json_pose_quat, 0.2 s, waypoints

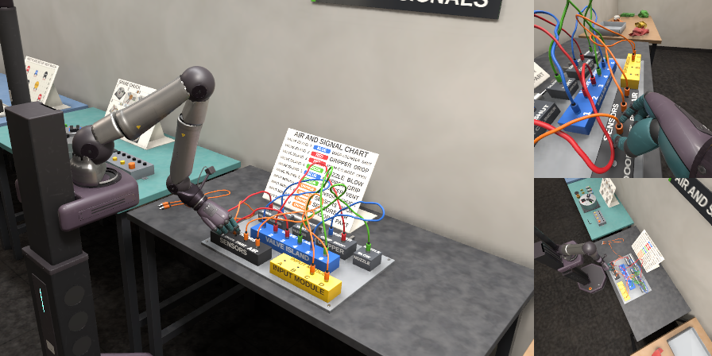R 395 -232 881, 57 -8 -82, -13 -99 1, 13, tips 15 28 124, 15 67 126, 7 45 65, -10 42 58, -22 40 52. Base. Camera -660 -1316 1726, 68 61 -40, 67 -74 2
{"arm": {"position": [0.395, -0.232, 0.881], "rotation": [0.023, 0.951, -0.064, 0.301], "gripper": 0.013, "thumb": [0.015, 0.028, 0.124], "index": [0.015, 0.067, 0.126], "middle": [0.007, 0.045, 0.065], "ring": [-0.010, 0.042, 0.058], "little": [-0.022, 0.040, 0.052]}, "base": [0.000, 0.000, 0.000]}

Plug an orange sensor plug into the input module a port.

{"arm": {"position": [0.395, -0.232, 0.883], "rotation": [0.024, 0.953, -0.064, 0.295], "gripper": 0.012, "thumb": [0.016, 0.027, 0.124], "index": [0.016, 0.066, 0.125], "middle": [0.007, 0.043, 0.070], "ring": [-0.010, 0.040, 0.063], "little": [-0.021, 0.039, 0.056]}}
